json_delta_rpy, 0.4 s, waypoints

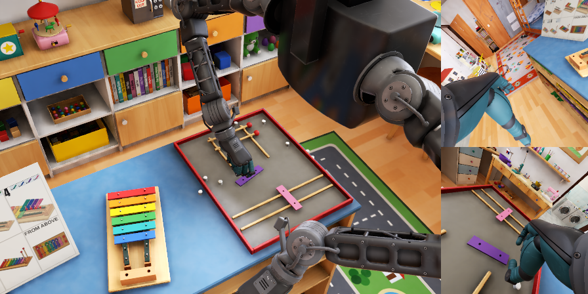R 153 -163 59, 1 0 -100, -17 98 0, 22, tips 16 21 107, 17 72 107, 6 44 73, -10 41 65. L 429 319 239, 0 0 -100, -100 0 0, 96, tips 15 12 123, 21 -106 124, 4 -106 125, -13 -107 122. Camera 716 664 1171, -36 -61 -71, -86 50 1

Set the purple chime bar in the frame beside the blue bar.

{"right": {"position": {"x": -40.6, "y": -5.4, "z": -29.7}, "rotation": {"roll": 0.7, "pitch": 0.4, "yaw": 3.3}, "thumb": {"thumb_x": 0.0, "thumb_y": 0.5, "thumb_z": -0.1}, "index": {"index_x": -0.8, "index_y": 1.1, "index_z": 0.5}, "middle": {"middle_x": 0.1, "middle_y": 0.1, "middle_z": 1.3}, "ring": {"ring_x": 0.0, "ring_y": 0.4, "ring_z": 1.0}}, "left": {"position": {"x": 0.1, "y": -0.1, "z": 0.0}, "rotation": {"roll": 0.1, "pitch": 0.0, "yaw": 0.0}}}
